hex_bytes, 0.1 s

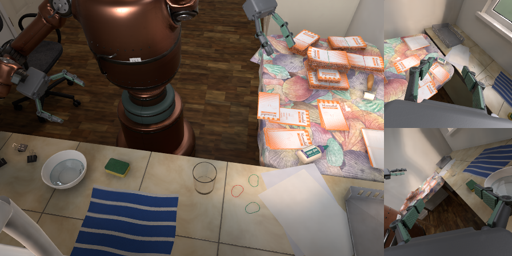R -423 712 731, 90 29 -33, -42 39 -82, 138. L 288 571 850, 43 57 -70, -84 -5 -55, 88. Camera 925, -1 76 65, 100 1 0

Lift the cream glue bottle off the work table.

8008008008008008000007E68448E88B87E978E6B7
